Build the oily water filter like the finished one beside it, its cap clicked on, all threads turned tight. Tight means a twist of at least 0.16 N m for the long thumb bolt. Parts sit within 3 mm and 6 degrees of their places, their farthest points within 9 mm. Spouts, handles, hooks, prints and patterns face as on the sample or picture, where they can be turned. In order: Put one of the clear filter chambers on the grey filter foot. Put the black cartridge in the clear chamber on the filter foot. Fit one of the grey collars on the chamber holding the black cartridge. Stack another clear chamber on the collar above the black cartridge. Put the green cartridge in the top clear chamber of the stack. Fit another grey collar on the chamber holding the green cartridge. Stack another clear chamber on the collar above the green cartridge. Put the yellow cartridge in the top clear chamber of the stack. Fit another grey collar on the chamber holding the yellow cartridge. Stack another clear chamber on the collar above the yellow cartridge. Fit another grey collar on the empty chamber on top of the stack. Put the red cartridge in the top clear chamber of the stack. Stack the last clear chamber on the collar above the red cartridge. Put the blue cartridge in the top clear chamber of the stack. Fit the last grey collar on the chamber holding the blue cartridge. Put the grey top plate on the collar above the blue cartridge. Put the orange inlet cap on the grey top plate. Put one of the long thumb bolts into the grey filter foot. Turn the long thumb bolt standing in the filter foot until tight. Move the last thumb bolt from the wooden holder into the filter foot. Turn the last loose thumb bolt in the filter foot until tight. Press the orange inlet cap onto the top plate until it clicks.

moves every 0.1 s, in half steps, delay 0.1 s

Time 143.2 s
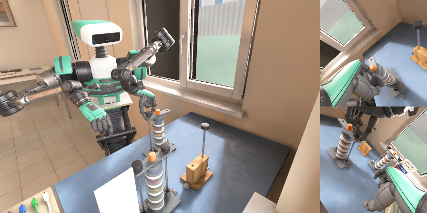C524 R436594396500600499589500455049t515503624i515590625m506544575r490540566l478539559e331562412 L484582417500600500426500433016t515475625i515432626m506456574r490460566l478460559e503509469

L500500500499560501500t502480494i503519494m500500497r500500497
L499500501499590501500t502479494i502520494m500500497l501500497e522480537
L499498501499610501500t502478493i502521493m500500497r500500497
L499498501497620500500m500500497r500500497l500500498e548486565
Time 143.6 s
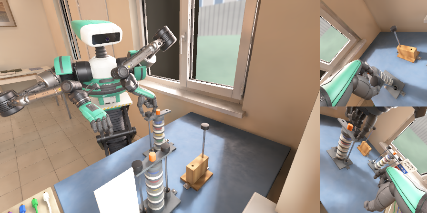C524 R436594396500600500589500455049t515503624i515590625m506544575r490540566l478539559e331562412 L484582417500600500403500475014t515474624i515433625m506456571r490460563l479460557e506507473

L499498501497622500500m500500497r500500497l500500498
L497498503497624500500m500500497r500500497l500500498e567510590
L497498503497622503500
L497496503497622503500m500500497r500499497l500499498
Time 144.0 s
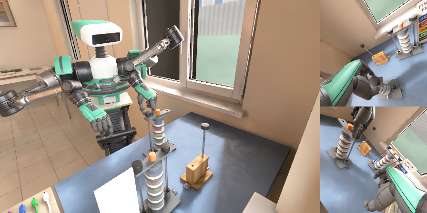C524 R436594396500600500589500455049t515503624i515590625m506544575r490540566l478539559e331562412 L484582417501600500419500558014t515474624i515433625m507456567r490460560l479460554e517506488

L500496500497620503500e574578600
L503498500497612500500m500500497l500499498
L504498502497602500500
L503498500499596501500m500499498r499499499l500499499
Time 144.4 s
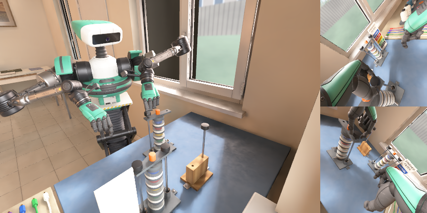C524 R436594396500600499589500455049t515503624i515590625m506544575r490540566l478539559e330562411 L484582417501600500488500599014t515474624i515433625m507456564r490459557l478459552e531519507

L503498497498592504500
L504498496499590501500e514552501
L506500497499592501500r500498499e514568479
Re500502500 L506502500501596501500e508568461
